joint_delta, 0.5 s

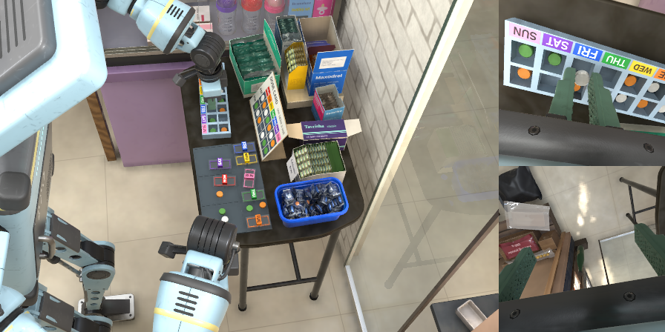R joints 73 39 -67 116 70 -102 70, 400 -164 949, 0 0 -100, 0 100 0, 110. L joints 52 63 -67 89 67 -65 32, 403 439 751, 0 0 -100, -10 99 0, 16. Torso joints 491. Base. Camera 415 -580 2066, 5 52 -85, 100 -6 2

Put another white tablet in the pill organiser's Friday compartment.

R501500501501501499501500 L505488478479499521499515 B500500500
